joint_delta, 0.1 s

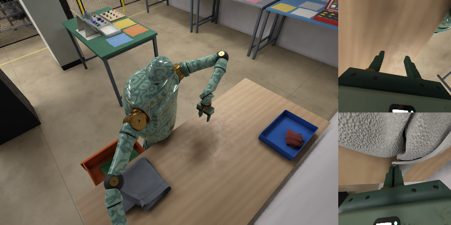R joints 51 76 -66 43 100 -53 -114, 388 -794 818, 20 -35 -91, 97 18 14, 4. L joints 118 38 -119 135 113 -80 12, 336 147 945, 0 0 -100, -97 24 0, 55. Torso joints 308. Base. Camera 586 -679 1975, -36 55 -75, 87 48 -6

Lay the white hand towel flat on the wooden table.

R508522500540493473538503 B500500500
